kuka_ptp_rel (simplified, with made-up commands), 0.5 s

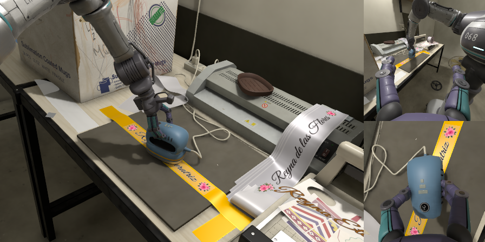R joints 112 14 -30 93 -34 -12 -145, 292 -452 84, -5 -51 -86, -92 37 -16, 34, tips 0 -22 95, 8 23 97, -8 24 96. L joints 126 37 22 99 39 -75 -45, 307 84 295, -26 -96 -7, -97 26 -2, 83, tips 0 50 96, 8 -49 97, -8 -49 97. Torso joints 331. Camera -348 -469 534, 83 -2 -55, 4 -99 10

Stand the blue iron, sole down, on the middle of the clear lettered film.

R: PTP_REL {A1 0.32, A2 0.10, A3 0.02, A4 0.01, A5 -0.09, A6 -0.24, A7 -0.15}
R: GRIP(37.7)
R: SET_thumb({thumb_x 0.0, thumb_y -30.1, thumb_z 14.0})
R: SET_index({index_x 0.0, index_y 28.7, index_z 10.6})
R: SET_middle({middle_x 0.0, middle_y 27.5, middle_z 9.0})
